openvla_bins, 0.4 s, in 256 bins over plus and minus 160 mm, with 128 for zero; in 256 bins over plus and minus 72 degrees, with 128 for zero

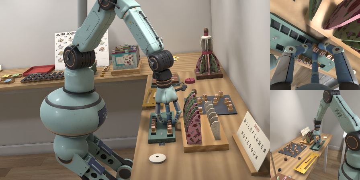R 139 123 1382, 16 93 33, -5 34 -94, 23, tips 0 -20 146, 17 10 147, -17 10 147. Base. Camera 604, -11 -94 -31

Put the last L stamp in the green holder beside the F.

125 100 138 127 124 127 42 128 128 128 128 128 128 128 128 128 128 128 128
